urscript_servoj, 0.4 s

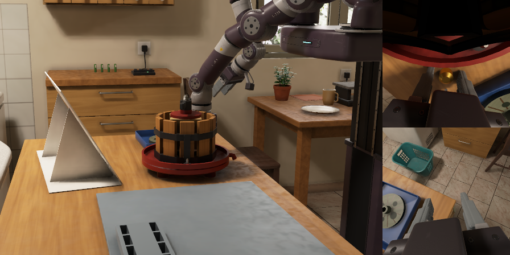R joints 55 33 68 100 0 -65 0, 248 -457 163, 40 -56 -73, -82 -58 0, 54. L joints -49 96 13 30 0 41 100, 386 -191 15, 0 0 -100, 77 -64 0, 46. Torso joints 961. Base. Camera 782 1371 465, -22 -95 -23, -97 23 1
servoj([0.9614, 0.5846, 1.1841, 1.7410, -0.0022, -1.1293, -0.0076]) # right
rq_move(107) # right
servoj([-0.8628, 1.6722, 0.2350, 0.5274, -0.0065, 0.7070, 1.7412]) # left
rq_move(131) # left
set_torso([0.961])
set_base([0.000, 0.000, 0.0000])

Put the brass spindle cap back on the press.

servoj([-0.8636, 1.6788, 0.2296, 0.5215, -0.0065, 0.7104, 1.7417]) # left
rq_move(239) # left
